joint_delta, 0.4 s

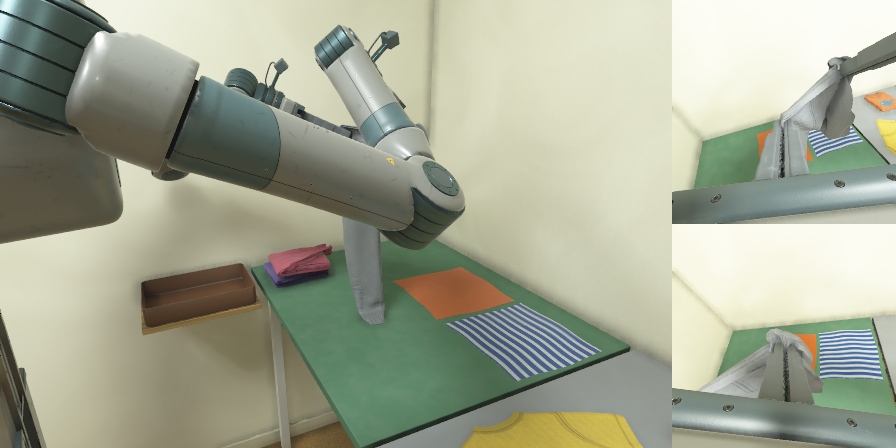R joints 62 14 -51 114 22 -101 81, 713 -7 1277, 77 15 -62, -14 -91 -40, 3. L joints 43 41 -38 135 28 -76 42, 654 161 1262, 84 -33 -43, -36 -93 1, 3. Torso joints 910. Base. Camera 62 -746 1414, 50 80 -33, 84 -54 -3

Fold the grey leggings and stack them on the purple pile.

R500502498500497500498497 L504503503501509497500497 B500500500
